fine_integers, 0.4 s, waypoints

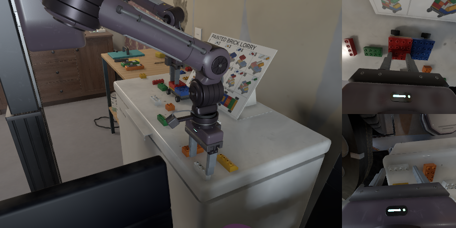R 325 -547 45, 0 0 -100, 1 100 0, 76. L 522 -5 77, 0 0 -100, -1 -100 0, 38. Base. Camera 6 -997 475, 40 79 -46, 89 -45 0
32509,-54722,4532,160,31404,56,7629,52209,-516,7665,-31376,150,52,3828,0,0,0

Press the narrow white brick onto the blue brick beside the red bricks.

32491,-54728,4533,160,31404,57,7629,52125,-554,6642,-31378,157,29,3829,22,2,1
